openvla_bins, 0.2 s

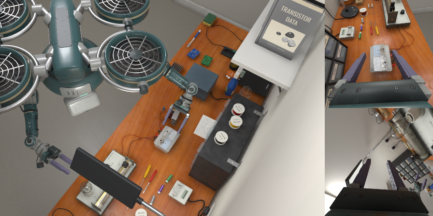R -405 272 1340, 85 49 -21, 36 -25 90, 48. L 48 100 1573, -44 86 24, -84 -49 22, 80. Camera 1541, 7 -50 -86

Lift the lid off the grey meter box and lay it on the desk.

128 128 130 128 128 128 152 128 128 130 128 128 128 255
